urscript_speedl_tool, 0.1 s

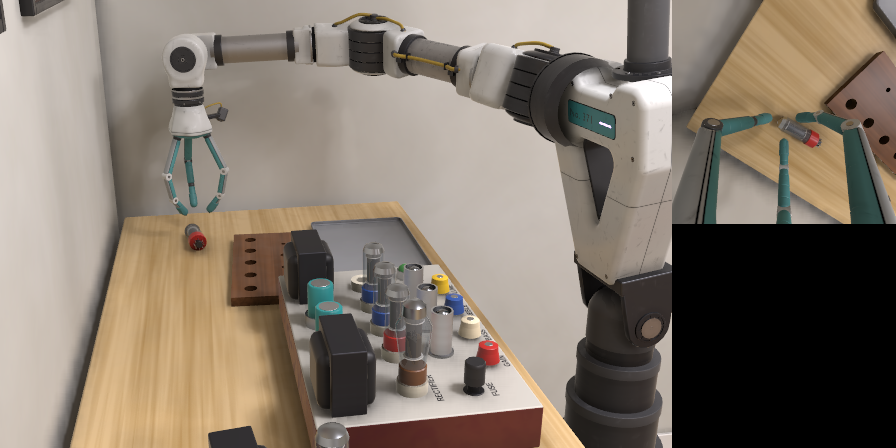R -279 506 1500, 0 100 -1, 32 -1 -95, 42, tips 0 -27 200, 24 13 200, -24 14 200. Base. Camera 570, 0 34 94, 100 1 0

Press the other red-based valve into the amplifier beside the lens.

speedl(in_tool([-0.038, 0.003, 0.058, 0.01, -0.04, 0.00]), a=5)
rq_move(193)
set_thumb([0.000, 0.000, 0.000])
set_index([0.000, 0.000, 0.000])
set_middle([0.000, 0.000, 0.000])
set_base([0.000, 0.000, 0.00])
